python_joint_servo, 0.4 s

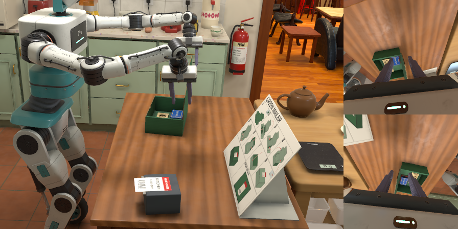R joints 85 30 -69 60 95 -89 -62, 617 -164 999, 8 39 -92, -100 0 -9, 53. L joints 87 36 -73 58 100 -88 -69, 618 219 998, 8 -39 -92, 100 0 9, 54. Torso joints 363. Base. Camera 722 -1664 1614, -9 91 -41, 99 12 5
right.servo_j([1.481, 0.527, -1.199, 1.042, 1.654, -1.546, -1.085])
right.gripper.move(0.053)
left.servo_j([1.522, 0.622, -1.280, 1.007, 1.738, -1.538, -1.197])
left.gripper.move(0.054)
torso.move(0.363)
base.move(0.000, 0.000, 0.000)

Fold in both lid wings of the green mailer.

right.servo_j([1.438, 0.499, -1.211, 1.022, 1.636, -1.503, -1.093])
right.gripper.move(0.000)
left.servo_j([1.493, 0.601, -1.323, 0.999, 1.749, -1.483, -1.196])
left.gripper.move(0.010)
torso.move(0.364)
